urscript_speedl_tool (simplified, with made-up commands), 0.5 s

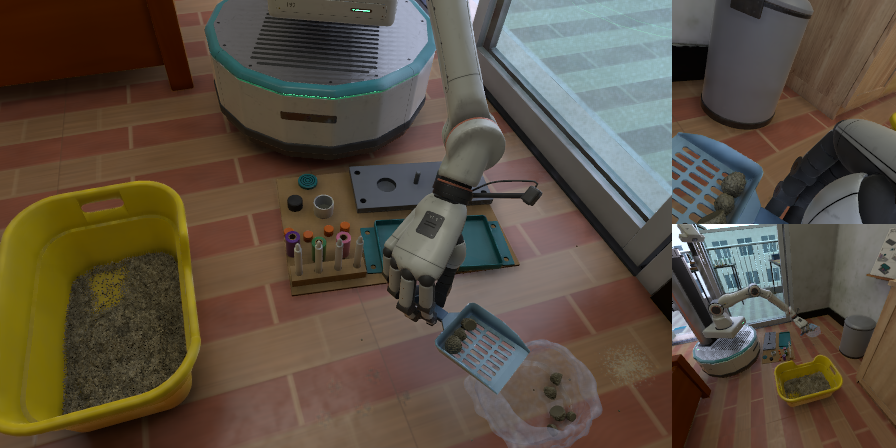R 194 704 383, 14 96 -24, -69 -8 -72, 16, tips 20 46 177, 31 83 180, 6 83 180, -15 59 157, -32 63 143. Base. Camera 895, 3 78 62, 100 -4 0

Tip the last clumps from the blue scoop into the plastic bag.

speedl(in_tool([0.089, -0.083, 0.066, 0.03, 0.01, -0.09]), a=5)
rq_move(252)
set_thumb([0.000, 0.000, 0.000])
set_index([0.000, 0.000, 0.000])
set_middle([0.000, 0.000, 0.000])
set_ring([0.000, 0.000, 0.000])
set_little([0.000, 0.000, 0.000])
set_base([0.000, 0.000, 0.000])
